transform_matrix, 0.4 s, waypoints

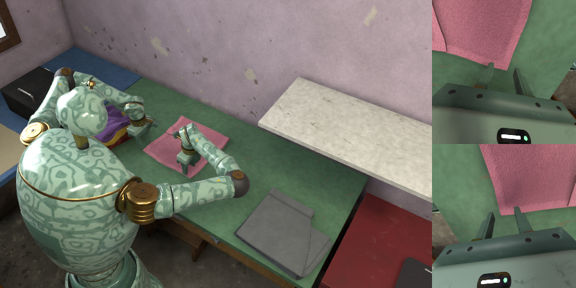R 461 -127 51, 1 11 -99, 100 1 1, 43. L 466 120 50, 1 -11 -99, -100 -1 -1, 43. Base. Camera -351 -821 1296, 57 39 -72, 56 -83 0
right matrix: -0.007 1.000 0.010 0.461 0.994 0.006 0.109 -0.127 0.109 0.010 -0.994 0.051; gripper: 0.043
left matrix: 0.007 -1.000 0.008 0.466 -0.994 -0.007 -0.110 0.120 0.110 -0.007 -0.994 0.050; gripper: 0.043
base: 0.000 0.000 0.000

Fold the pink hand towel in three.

right matrix: -0.007 1.000 0.010 0.462 0.994 0.006 0.106 -0.127 0.105 0.011 -0.994 0.049
left matrix: 0.007 -1.000 0.006 0.467 -0.994 -0.008 -0.106 0.120 0.106 -0.005 -0.994 0.049
